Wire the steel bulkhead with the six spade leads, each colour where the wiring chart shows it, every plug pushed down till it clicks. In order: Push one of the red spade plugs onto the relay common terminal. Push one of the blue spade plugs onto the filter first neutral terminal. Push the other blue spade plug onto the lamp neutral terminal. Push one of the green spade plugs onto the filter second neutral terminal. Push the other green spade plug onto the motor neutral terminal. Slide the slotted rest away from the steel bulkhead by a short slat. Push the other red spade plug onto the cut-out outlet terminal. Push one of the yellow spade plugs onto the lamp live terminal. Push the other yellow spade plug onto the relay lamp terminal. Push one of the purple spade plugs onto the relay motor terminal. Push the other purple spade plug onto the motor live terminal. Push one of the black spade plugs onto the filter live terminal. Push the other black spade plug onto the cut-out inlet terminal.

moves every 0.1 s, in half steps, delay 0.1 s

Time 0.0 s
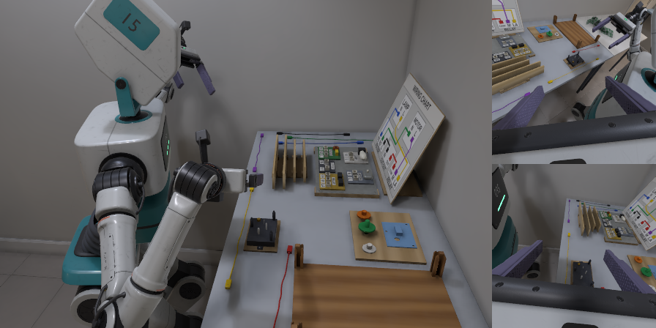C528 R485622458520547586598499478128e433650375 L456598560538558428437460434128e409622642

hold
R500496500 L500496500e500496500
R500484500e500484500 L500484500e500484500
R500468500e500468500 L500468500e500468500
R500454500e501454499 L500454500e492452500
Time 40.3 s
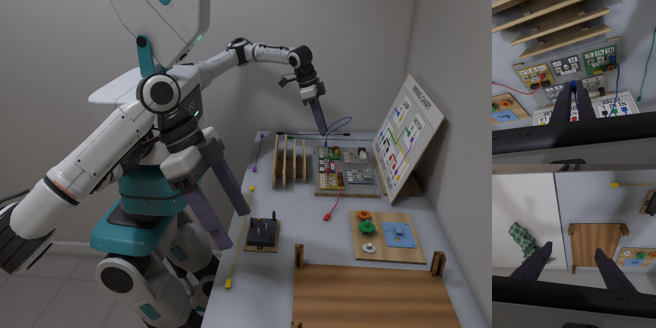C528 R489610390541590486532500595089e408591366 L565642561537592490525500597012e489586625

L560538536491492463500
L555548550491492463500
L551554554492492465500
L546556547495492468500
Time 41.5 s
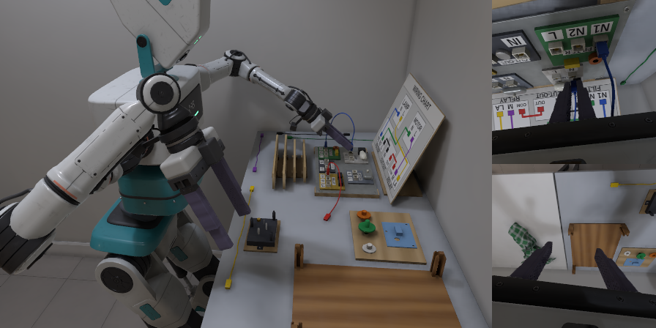C528 R489610390541590486532500595089e408591366 L588663574574566488515501599012e484595628

L499508499
L497514500
L499514501
L500512500
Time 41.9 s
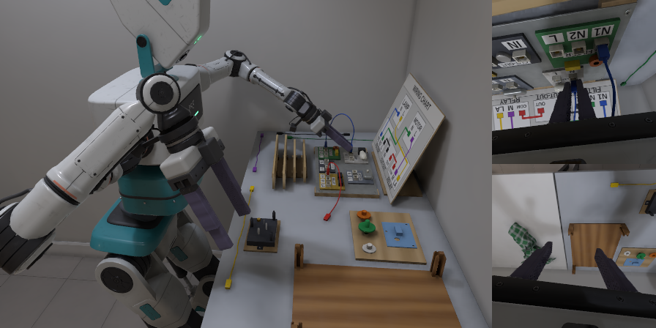C528 R489610390541590486532500595089e408591366 L588665574574566488515501599012e484595628

L500512500
L499516501
L499520501
L499524501
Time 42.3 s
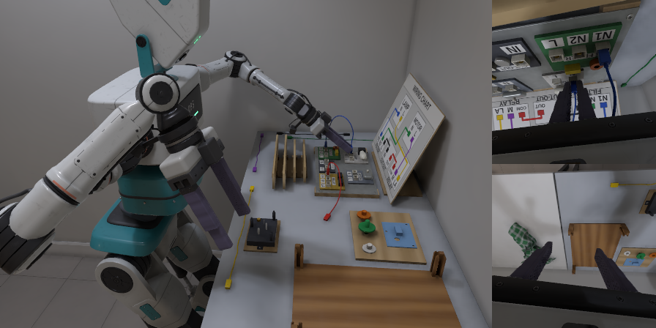C528 R489610390541590486532500595089e408591366 L588666574575565488515500599012e484596628

L499528501
L499532501
hold
hold
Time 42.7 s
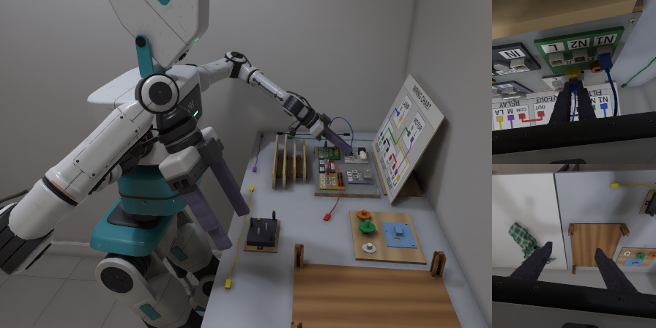C528 R488610390541590486532500595089e408591366 L588667574576564488515500599012e485596628

hold
L499516501
L499506501500500506510
L497504500501500504507
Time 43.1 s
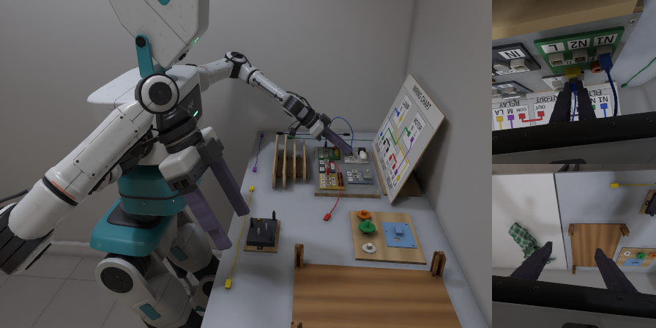C528 R489610390541590486532500595089e408591366 L588667574575565488515500599012e485596628

hold
hold
hold
hold
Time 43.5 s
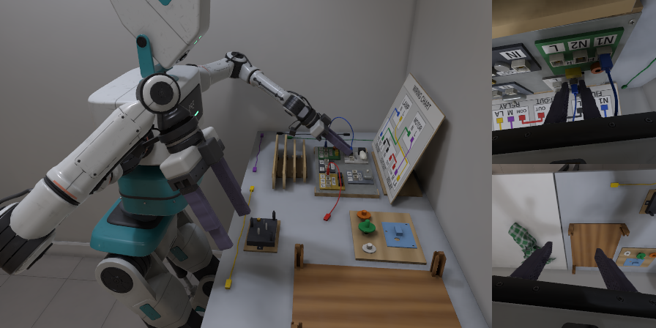C528 R489610390541590486532500595089e408591366 L588667574575566489515500599022e485596628

L499496501
L485484505
L466470506
L448452508
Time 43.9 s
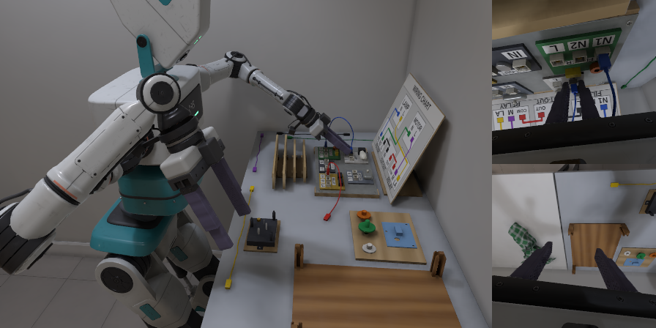C528 R489610390541590486532500595089e408591366 L585665574574566489515500599019e481595630

L437442511
L427436513
L424434513
L430438513503502500500
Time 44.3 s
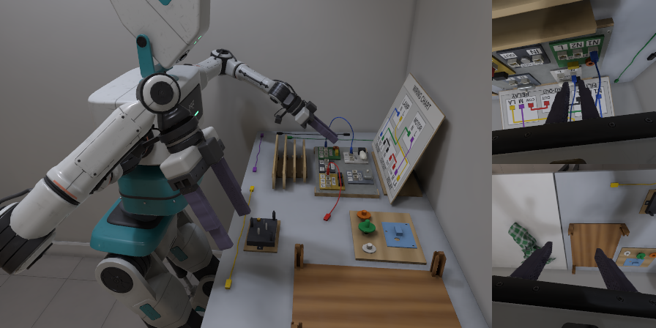C528 R489610390541590486532500595089e408591366 L570652576575566489515500599019e464594636

L439448511508506500500
L456468511518514501500
L469484512525520499500
L478494515528522499500e473508502
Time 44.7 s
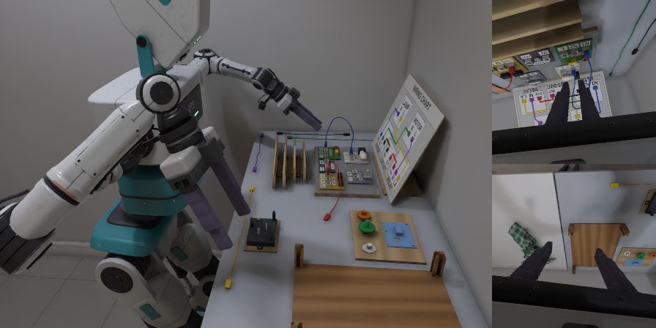C528 R489610390541590486532500595089e408591366 L559642579574566490522490597019e454595638

L479498516530524501500
L481500517530524501500
L479504519528522499500
L481506520528522499500
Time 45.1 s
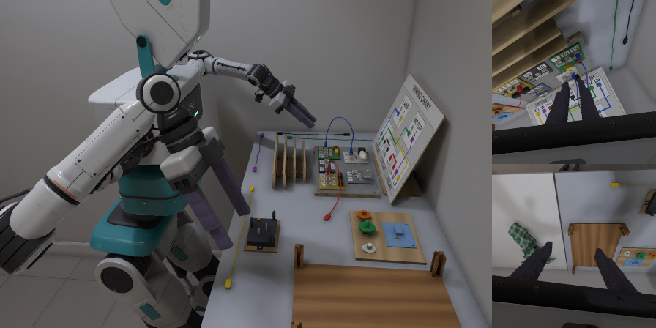C528 R489610390541590486532500595089e408591366 L554642582572569492539470587019e448596638

L485504522530522498500
L489504520530522498500
L489506520528522499503
L492504520528522499500
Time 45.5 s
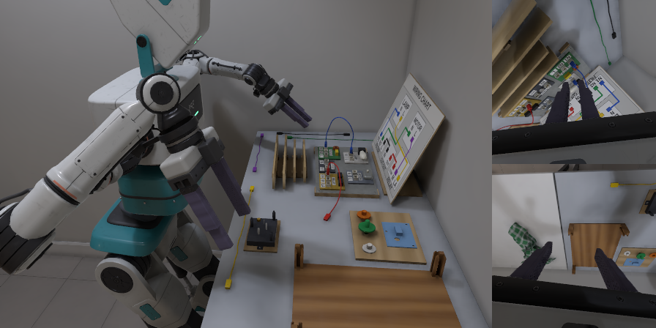C528 R489610390541590486532500595089e408591366 L550643587571570495552451570019e444595638

L496504518528522499500
L499504518530522498500e493500499
L499502518530522498500e493504499
L502502518528522499500
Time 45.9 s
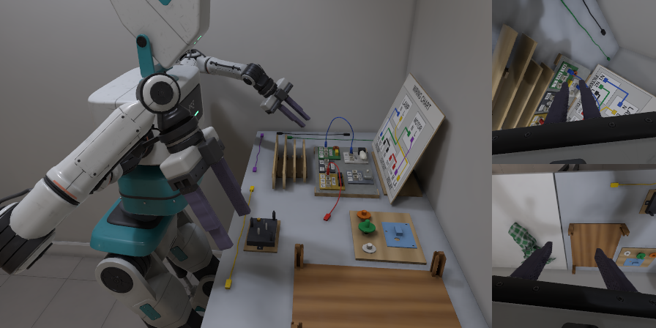C528 R489610390541590486532500595089e408591366 L549644591571570498562438548022e441595638

L505502518528522499500
L507502518530522498500
L507502518530522498500
L509500517528522499503
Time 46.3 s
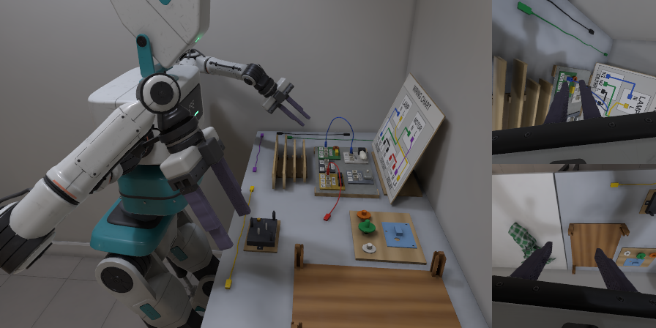C528 R489610390541590486532500595089e408591366 L550644595572570502568430521022e441594638

L512500517528522499500
L515502520528522499500
L516500521530522498500
L516500521530522498500
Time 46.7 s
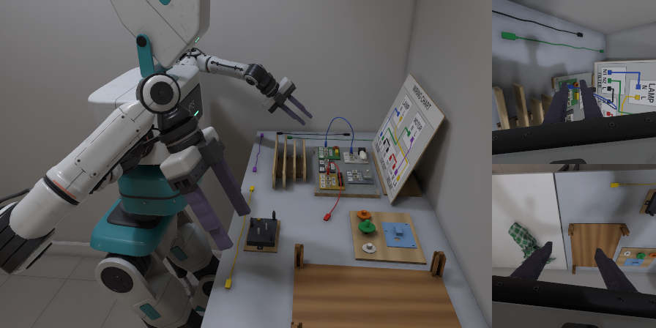C528 R489610390541590486532500595089e408591366 L553644599572569505569428493025e442592638

L517500519528522499500
L519502521528522499500
L520500522530522498500
L520500522530524498503e506504500
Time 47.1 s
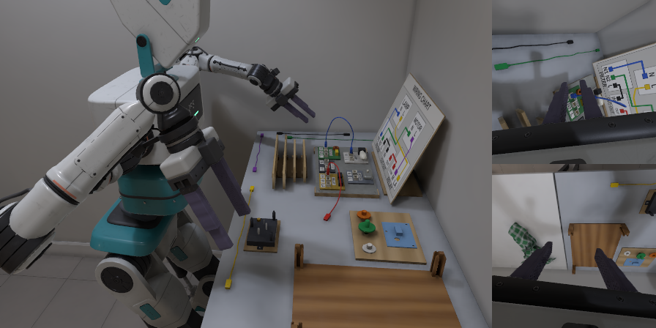C528 R489610390541590486532500595089e408591366 L557645604573568508566433466025e444591638

L523500522528522499500
L526500522527522498500
L527502521530522498500
L529500522530522498500
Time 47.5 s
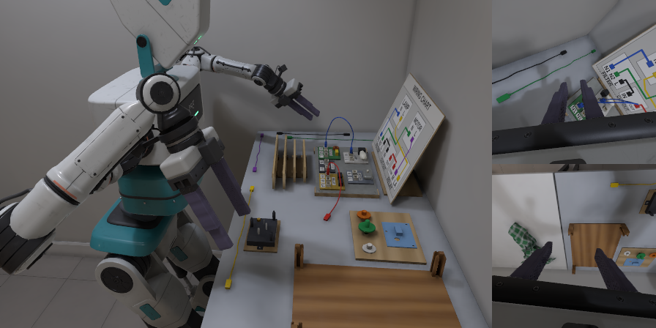C528 R489610390541590486532500595089e408591366 L562645609575565509557443441028e446592638

L533500521528522499500
L537500519528522499500
L540500516530522498500
L543498513528522497500
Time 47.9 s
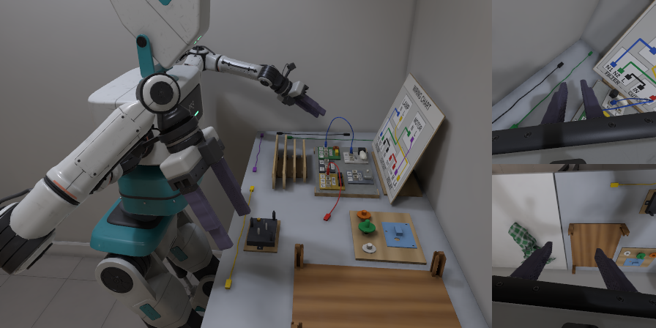C528 R489610390541590486532500595089e408591366 L570645613577563511545459421028e451591638

L545498510527522498500
L548500508528522499500
L554498505530522498500
L559498502530522498500
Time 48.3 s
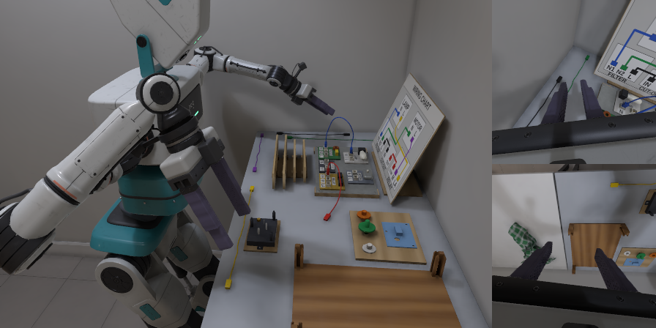C528 R489610390541590486532500595089e408591366 L580645616579560510529477407028e460593637

L562500499530522498500
L571504496525520499500
L580506491520516500500
L587518487511508497500
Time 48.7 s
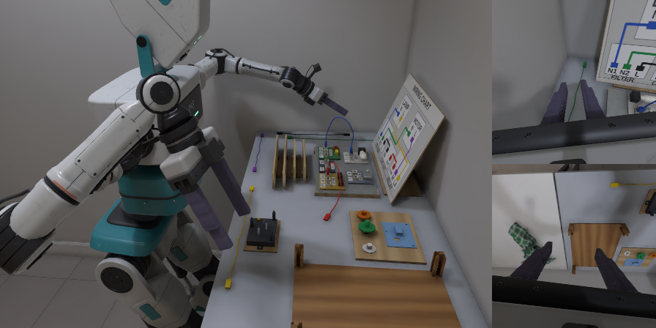C528 R489610390541590486532500595089e408591366 L595645616581558510514497401028e473596633

L592532485504502499500e583516460
L593544484
L590546484
L582548484
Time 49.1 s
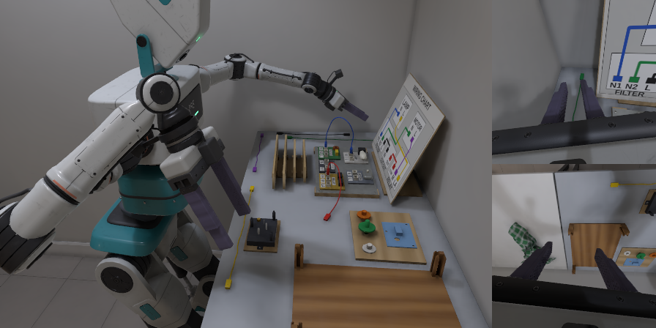C528 R489610390541590486532500595089e408591366 L616653613581558509511501401028e492600623

L576542487
L562534490
L547526492
L525514497
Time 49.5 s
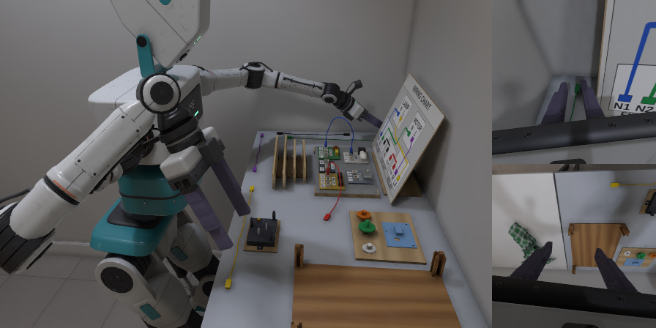C528 R489610390541590486532500595089e408591366 L631661610581558509511501401028e505605610

L508506500
hold
hold
L507514501500500500497
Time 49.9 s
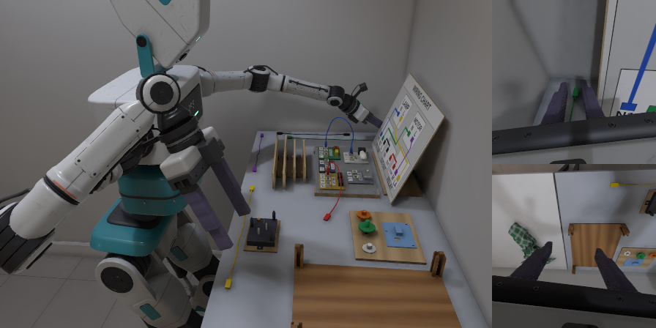C528 R489610390541590486532500595089e408591366 L633662610581557510511501401028e506606609

L514528503
L517536502
L514532503499500499500
L509528503
